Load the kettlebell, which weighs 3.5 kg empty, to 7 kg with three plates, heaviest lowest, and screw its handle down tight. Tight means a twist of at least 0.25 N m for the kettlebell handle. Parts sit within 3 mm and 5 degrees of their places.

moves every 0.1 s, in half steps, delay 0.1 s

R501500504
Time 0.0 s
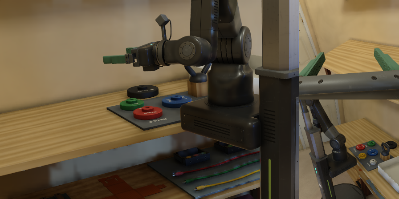C515 R473557590413507549549499587110e536467584

B495500500
B486500500
B478500500
R504498497 B480500500
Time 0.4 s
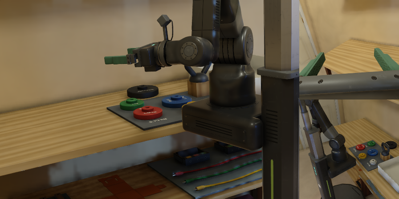C515 R475558587413507549549499587110e539467580

hold
hold
hold
hold
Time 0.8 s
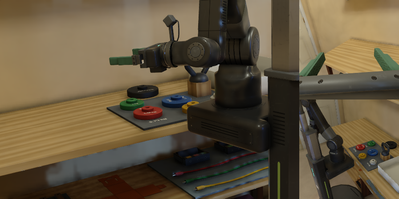C515 R477558585413507549549499587110e540467578

hold
hold
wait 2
R501504504
R500516502e500516500
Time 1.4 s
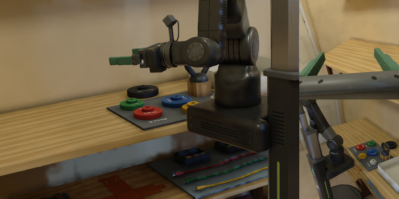C515 R477558585413507549549499587110e540467577

R500528502e502530502
R501540504e500540500
R501550504e495546491
R500550502e495548491
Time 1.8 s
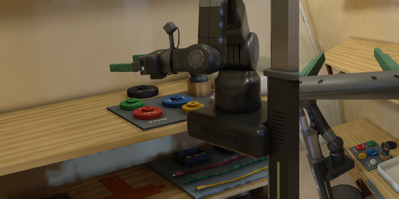C515 R477565585413507549549499587110e539475576

R500544502e500544498
R501542504e500542500
R501540504e502540502
R500538502e502540502
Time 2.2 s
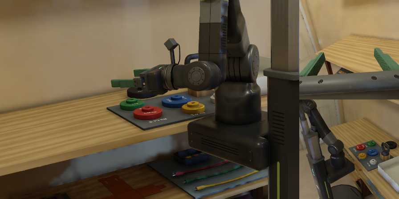C515 R477574585413507549549499587110e539482576

R502538502e502540502
R503540504e500540500
R501540504e500540502
R500542502e500542500
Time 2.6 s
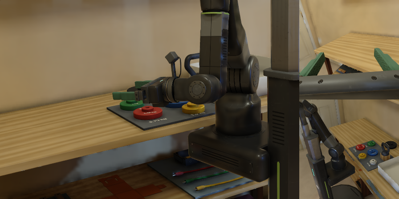C515 R477583585413507549549499587110e539493576

R500542502e500542500
R500540502e500542502
R501534504e503538508
R501526504e508530515
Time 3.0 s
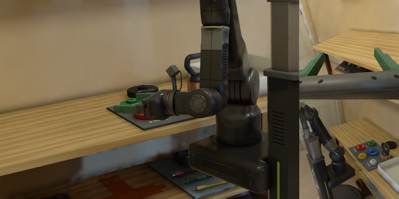C515 R477591585413507549549499587110e539500576

Re506518511
R500504502
hold
hold
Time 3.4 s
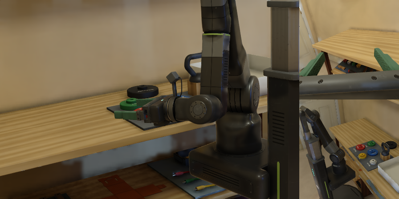C515 R477595585413507549549499587110e540504578

hold
R498498516499502496500
R499496534497504490495
R498494561494508483500
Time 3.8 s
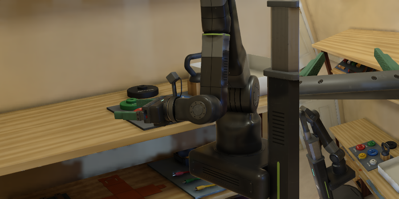C515 R477595586414508550550499587110e540504579

R499494581493512477490
R504496600491516475500
R509498610488518473495
R518500615486520472500
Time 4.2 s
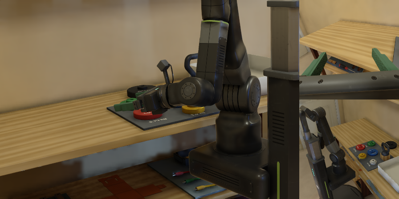C515 R477594602420523556556495582100e544497596

R524502614484522474496
R528504613485526476500
R531506611483528478497
R535508608483528480500
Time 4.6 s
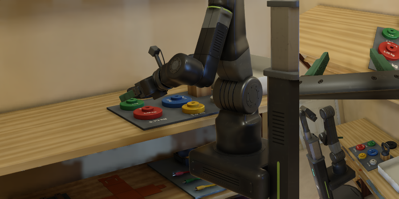C515 R482595629439546565570491571088e560492621

R539510606481528482496
R543512605482530486500
R544514603482532488497
R546514601480532489500
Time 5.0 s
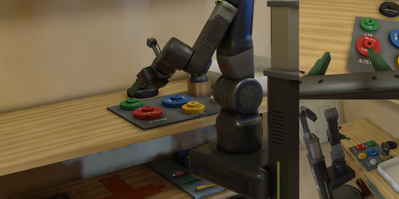C515 R490597648457560567580491559084e570492626

R546514601481532491497
R548516600481532493500
R550518600481532493496
R552518598479530495500
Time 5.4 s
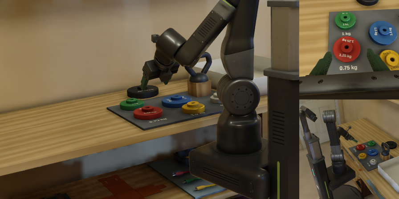C515 R500600670477572565591493540078e575492623

R552518598477528495496
R550518596475524497500
R547518594476522499497
R544516587478520501500
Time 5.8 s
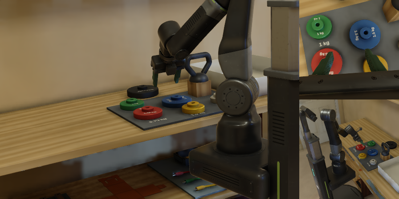C515 R511604690491584554597496523070e569492620

R539514575480516501500
R528510555486510500500
R517508536492506499500
R509504519
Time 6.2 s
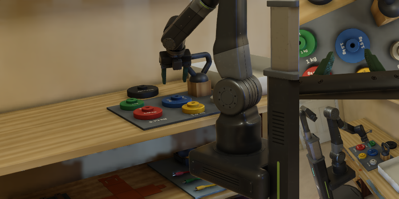C515 R519607707495591541599500512067e559492627

R503502508498502500500
R500500502
hold
hold
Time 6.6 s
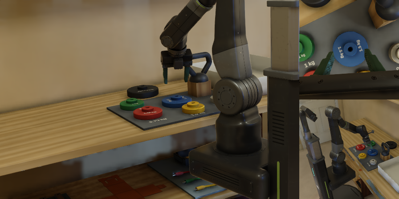C515 R520607708495592540599501511067e559492627

R501510504
R499524508
R498540514
R500552518
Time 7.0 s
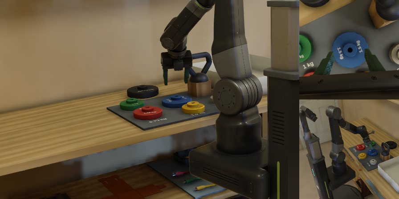C515 R520610709495592540599500511067e556492630

R500554514
R499548506
R500538502
R502528500
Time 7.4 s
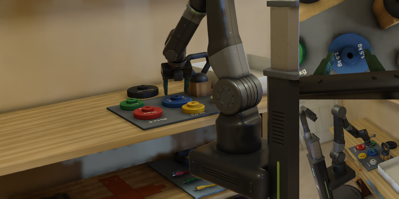C515 R520621712495592540599500511067e548494640

R500514498
hold
hold
R502500500500500500463
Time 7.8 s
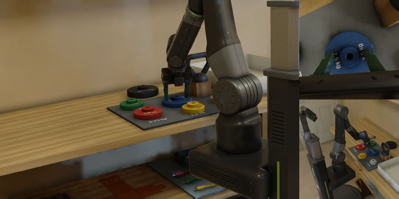C515 R520624712496591540599500511067e545495643

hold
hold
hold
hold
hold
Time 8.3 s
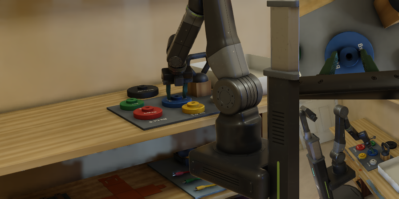C515 R520624712496591540599500511042e546495643

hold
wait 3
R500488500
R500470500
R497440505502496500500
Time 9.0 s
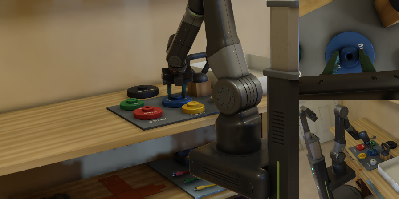C515 R520623712496592539599500511042e547495642

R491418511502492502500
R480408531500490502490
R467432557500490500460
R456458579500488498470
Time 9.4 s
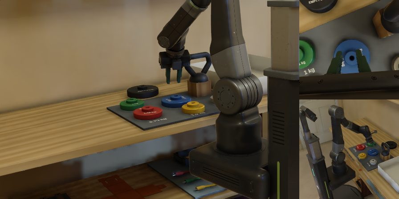C515 R517607717492591540599501517030e553493634

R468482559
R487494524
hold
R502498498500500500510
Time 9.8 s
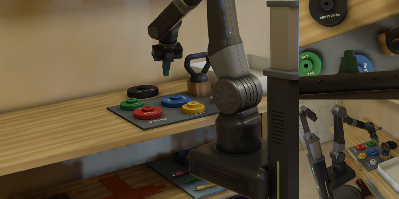C515 R512604727492592539598500521000e550494639

R503500492
R508502483500502500533
R515504466500506500500
R523508448500508500540
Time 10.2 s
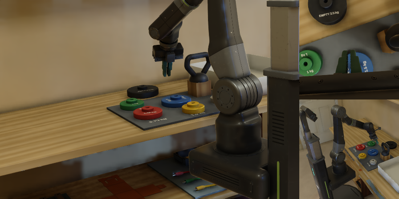C515 R513605723493592539598500519027e551493637

R528508440502510500529
R530508437502510500520
R525508446500508502500
R517506463
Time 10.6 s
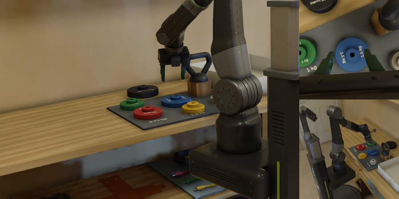C515 R518606712495591540599500513066e556492630

R509504479500504500500
R505500489
hold
R500500500
